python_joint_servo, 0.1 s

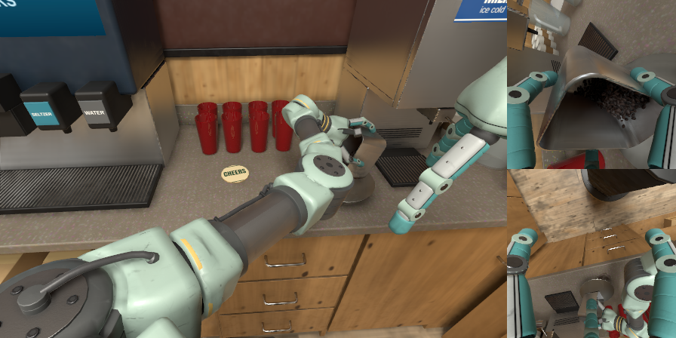R joints 125 11 -85 93 -96 121 135, 383 18 1273, 0 0 -100, 0 100 0, 142, tips 0 -82 147, 71 41 147, -71 41 147. L joints 80 -9 79 55 131 98 124, 789 253 1054, 70 -48 -53, -71 -53 -46, 105, tips 0 63 147, 47 -29 148, -56 -31 147. Torso joints 417. Camera 93 58 1466, 59 52 -61, 66 -75 0
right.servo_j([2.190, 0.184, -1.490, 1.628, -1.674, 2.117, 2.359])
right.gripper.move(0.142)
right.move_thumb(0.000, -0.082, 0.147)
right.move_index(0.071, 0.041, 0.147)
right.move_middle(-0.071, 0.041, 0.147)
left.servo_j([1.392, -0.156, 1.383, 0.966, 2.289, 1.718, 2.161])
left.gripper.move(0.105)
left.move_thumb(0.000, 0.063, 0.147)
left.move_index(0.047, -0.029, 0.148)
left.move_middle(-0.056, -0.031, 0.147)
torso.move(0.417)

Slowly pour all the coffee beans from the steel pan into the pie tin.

right.servo_j([2.190, 0.185, -1.490, 1.629, -1.674, 2.116, 2.360])
left.servo_j([1.346, -0.170, 1.434, 1.063, 2.399, 1.801, 2.018])
left.gripper.move(0.091)
left.move_thumb(-0.002, 0.035, 0.146)
left.move_index(0.029, -0.018, 0.146)
left.move_middle(-0.021, 0.000, 0.141)
